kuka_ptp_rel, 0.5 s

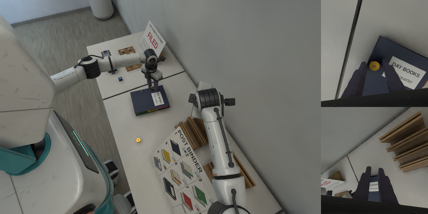R joints 89 33 -80 90 79 -68 -68, 606 -69 282, 42 35 -84, -69 -48 -54, 18. L joints 69 24 -72 46 -110 83 -151, 609 266 51, 0 0 -100, 16 -99 0, 40. Torso joints 389. Base. Camera 233 -268 887, 33 40 -86, 76 -65 -1

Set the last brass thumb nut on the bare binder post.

R: PTP_REL {A1 -0.09, A2 0.03, A3 -0.04, A4 0.01, A5 -0.06, A6 0.10, A7 -0.01}
L: PTP_REL {A1 -0.46, A2 3.73, A3 2.74, A4 14.05, A5 -1.57, A6 6.94, A7 12.69}
SET_torso({t1 0.9})
